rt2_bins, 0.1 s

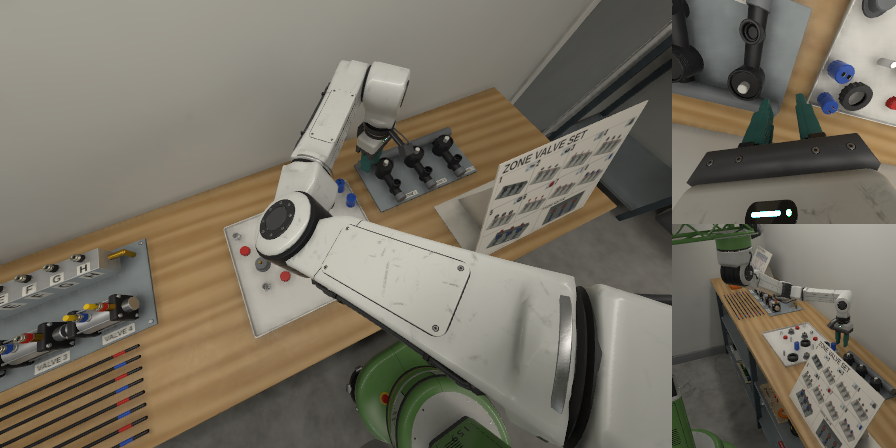R 799 -104 105, 1 0 -100, -39 92 0, 34. Base. Head -28 68. Camera 493 168 629, 33 -18 -93, -47 -88 0

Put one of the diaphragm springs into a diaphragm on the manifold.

0 128 147 128 128 128 128 164 128 128 128 128 128
